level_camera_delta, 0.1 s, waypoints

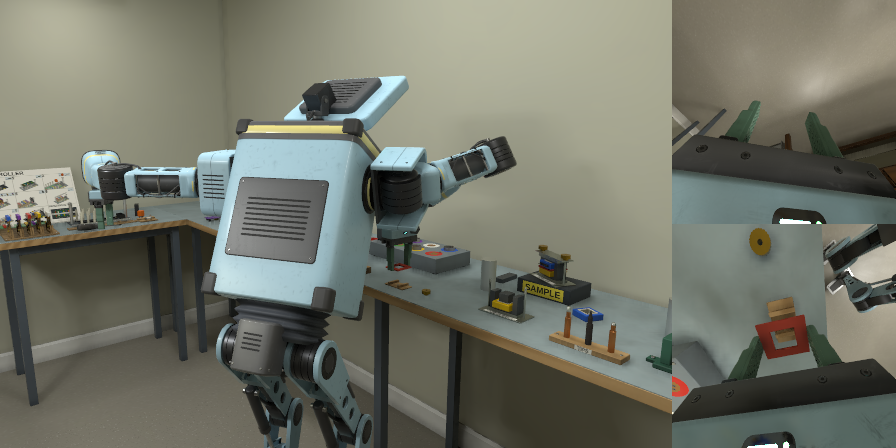R 194 471 1630, 0 100 0, -79 0 -62, 61. L -794 368 1808, 0 100 0, 2 0 -100, 64. Base. Camera 541, 0 20 98, 100 1 0

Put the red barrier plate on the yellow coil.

R524422495500501500491 L500500500 B500500500
